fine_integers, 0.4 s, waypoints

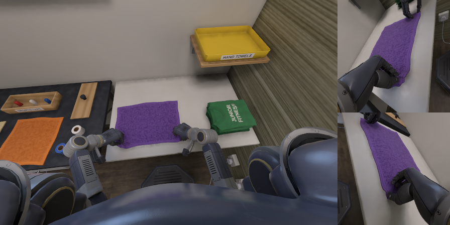R 323 -93 817, 2 1 -100, 74 67 2, 23, tips 15 30 124, 21 68 125, 4 67 125, -12 63 121, -27 64 109. L 325 247 825, 1 -2 -100, -67 74 -2, 1, tips 15 -37 125, 21 -52 126, 3 -53 126, -13 -47 121, -27 -49 110. Base. Head -6 60. Camera 97 -6 1511, 50 -5 -87, -11 -99 0
32251,-9336,81662,12601,28590,238,2293,1477,2970,12393,2051,6827,12481,368,6698,12516,-1212,6269,12146,-2747,6418,10943,32527,24694,82487,-11329,29286,-273,123,1530,-3657,12495,2107,-5227,12622,341,-5332,12633,-1260,-4722,12132,-2716,-4899,10956,0,0,0,-1060,10477

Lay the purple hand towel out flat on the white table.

32169,-9402,81660,12625,28629,201,3277,1474,2236,12392,2051,7126,12481,368,7114,12517,-1213,7200,12148,-2749,7348,10944,32211,24993,82497,-11318,29299,-265,1669,1452,-2271,12410,2068,-6972,12537,441,-6660,12542,-1378,-7022,12346,-2747,-6976,10953,-1,10,5,-1060,10477
